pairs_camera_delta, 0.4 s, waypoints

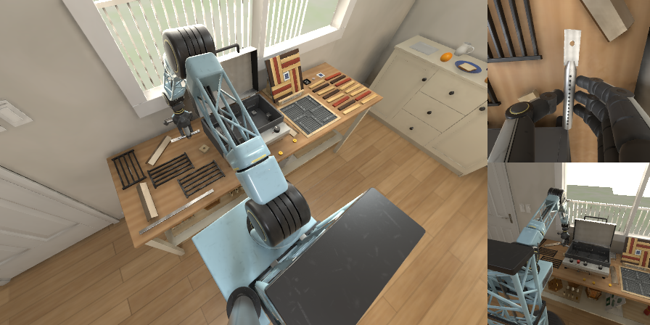R -353 -180 1143, 1 56 83, -45 -74 50, 18, tips 0 -21 174, 30 20 178, 0 21 177, -30 20 177. Base. Camera 954, 0 -53 -85

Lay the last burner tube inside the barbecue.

position x=+2 y=-84 z=-135 grip=-15 thumb thumb_x=+0 thumb_y=+6 thumb_z=-2 index index_x=+0 index_y=-4 index_z=-1 middle middle_x=+0 middle_y=-2 middle_z=-1 ring ring_x=+0 ring_y=-3 ring_z=-1 | base forward=+0 left=+0 turn_left=+0.0
